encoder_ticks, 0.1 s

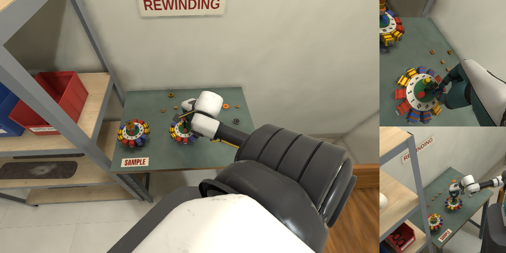R joints -21 41 128 13 -71 43, 355 -362 936, 0 0 -100, 96 -29 0, 0, tips 15 37 124, 16 59 125, 7 45 63, -10 43 56, -22 42 51. Torso joints 436. Base. Head -45 55. Camera 41 -56 1528, 40 -40 -82, -71 -71 0
1806,2511,3506,2198,1245,2538,0,15,37,124,16,59,125,7,45,63,-10,43,56,-22,42,51,436,0,0,2048,1537,2677

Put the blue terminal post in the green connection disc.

1797,2506,3506,2182,1262,2540,0,17,50,119,18,46,121,7,45,62,-10,44,56,-21,42,51,436,0,0,2048,1537,2677
